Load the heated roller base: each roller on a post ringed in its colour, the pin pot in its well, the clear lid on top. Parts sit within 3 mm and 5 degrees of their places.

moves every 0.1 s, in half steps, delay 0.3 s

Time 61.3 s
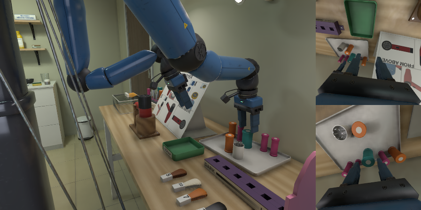C515 R589579425513599504468500595051e521503374 L531557438542590503473509596045e429526435

hold
hold
R500500500
hold
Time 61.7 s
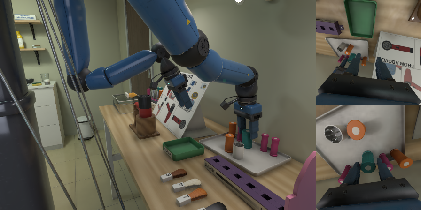C515 R589585425513599504469500595049e522501375 L531557438542590503473509596045e429526435

hold
hold
R499480499
R497458494
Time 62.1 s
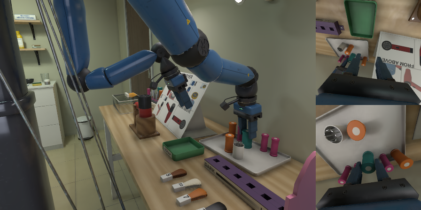C515 R589585425513599504469500595039e522501375 L531557438543590503473509596045e429526435

R488440480
R478426462
R467428442501502499500
R460440430500504497500 L501500499500498500500
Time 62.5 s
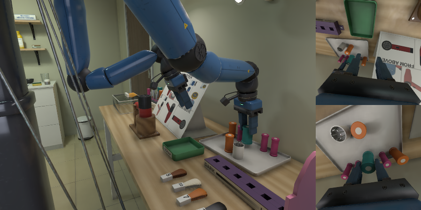C515 R589579424514599504468500595039e520503373 L531557438542591503473509596045e429526435

R454454421500506497500 L514506491500492503500
R451466416 L530512484497484506497
R449476411501504499500 L542516480497476509500
R451482410500506497500 L549520475496472510500
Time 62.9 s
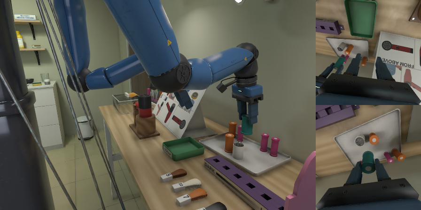C515 R581564411516599505470500596039e510514362 L532557438542591504472509595045e430526435

R449484409500506497500 L549522473494468511500
R448484410 L549520473494468511500
R448484410501504499500 L549518473494468511500
R448484410500506497500 L549520473494468511500
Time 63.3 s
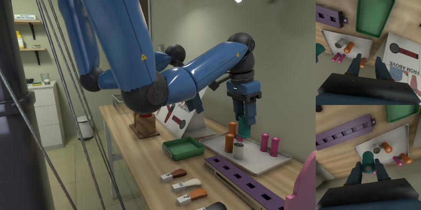C515 R570558392518598506474499597039e496522349 L541561433535593509453509588042e442526434

R451484416500504497500 L549520473494468511500
R455486423500504500500 L551520471494468511500
R467490442500504500500 L552520473494468511500
R478494462 L549522473494470511500
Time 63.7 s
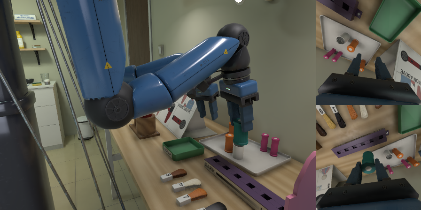C515 R558554372521598506477499597039e480526338 L552566426523597512432507573042e459522431

R490498482 L545522474496472510500
L541522478497476509500
R500500500 L525522486497486506500
L508520494
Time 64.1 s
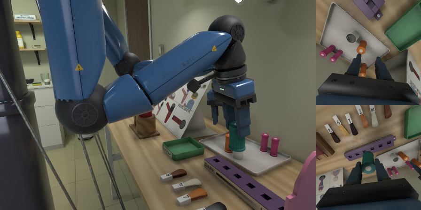C515 R551552361521598506479498598039e470526334 L564571420511599513416502554042e477514427

L500512500499500499500
hold
hold
hold
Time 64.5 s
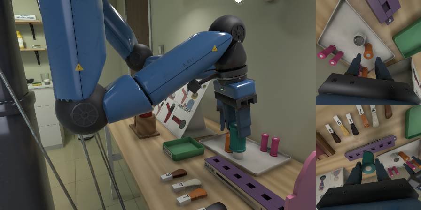C515 R552552361521598506479498598039e469526334 L568576418505599513411499546042e487507425

L500510500
L500522500
L500532500
L500538500500500500485
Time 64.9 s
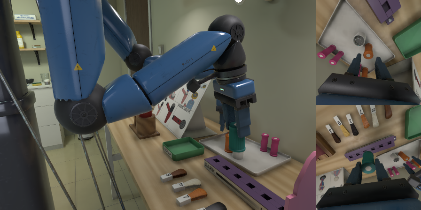C515 R551552361521598506479498598039e469526334 L568576418506599512411500546042e487508425

L500528500
L499514499
hold
hold
